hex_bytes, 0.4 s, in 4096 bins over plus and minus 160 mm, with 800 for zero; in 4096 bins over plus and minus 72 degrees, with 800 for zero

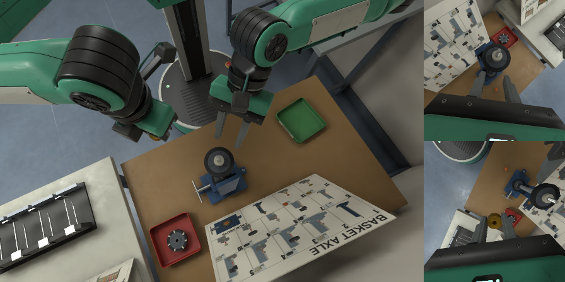R -139 419 152, -1 100 0, 91 1 -41, 28. L 5 464 152, -23 83 -50, -90 1 43, 36. Base. Camera 812, -6 95 30, 100 7 0

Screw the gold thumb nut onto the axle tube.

838BF37F38007FB78ED4445B88D94B7E67F781CAEE800800800
